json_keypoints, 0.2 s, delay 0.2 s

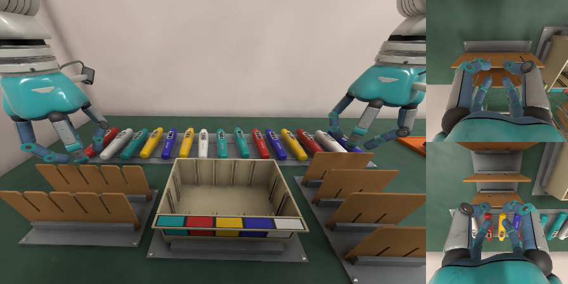R 413 -271 135, 0 0 -100, 72 69 0, 32, tips 0 -23 123, 22 0 123, 0 22 123, -22 0 123. L 376 232 131, 0 1 -100, 68 -73 0, 31, tips 0 23 123, 22 0 123, 0 -22 123, -22 0 123. Base. Head 0 34. Camera 166 0 291, 83 0 -56, 0 -100 0
{"right": {"points": [412.6, -270.8, 255.0, 393.9, -288.4, 135.0, 431.4, -252.8, 135.1], "thumb": [0.0, -22.9, 123.4], "index": [22.2, 0.0, 122.7], "middle": [0.0, 22.2, 122.7], "ring": [-22.2, 0.0, 122.7]}, "left": {"points": [376.2, 230.7, 251.2, 394.1, 213.0, 131.1, 358.9, 250.4, 131.3], "thumb": [0.0, 22.7, 123.2], "index": [22.1, 0.0, 123.0], "middle": [0.0, -22.1, 123.0], "ring": [-22.1, 0.0, 123.0]}, "base": [0.0, 0.0, 0.000], "head": [0.001, 0.590]}

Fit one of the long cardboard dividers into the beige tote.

{"right": {"points": [412.4, -269.6, 236.7, 397.3, -284.0, 116.7, 427.6, -255.1, 116.7], "thumb": [0.0, -16.9, 123.4], "index": [18.2, 0.0, 123.7], "middle": [0.0, 18.2, 123.7], "ring": [-18.2, 0.0, 123.7]}, "left": {"points": [373.0, 230.8, 231.9, 387.6, 215.7, 111.9, 358.8, 245.8, 111.9], "thumb": [0.0, 17.7, 123.2], "index": [17.1, 0.0, 123.0], "middle": [0.0, -17.1, 123.0], "ring": [-17.1, 0.0, 123.0]}}
